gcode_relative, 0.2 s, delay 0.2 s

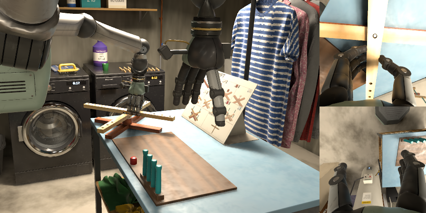R 415 -336 379, 0 0 -100, 0 100 0, 126, tips 0 -75 145, 23 74 147, 0 74 147, -23 74 147. L 562 545 90, -5 -1 -100, 70 71 -4, 24, tips 0 22 144, 23 -20 146, 0 -20 147, -23 -20 146. Base. Camera 82 -922 580, 36 89 -29, 93 -37 2

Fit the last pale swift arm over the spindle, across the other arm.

T2 G91 G1 X0.0 Y0.5 Z-8.5 A0.0 B0.0 C0.0 S9.3
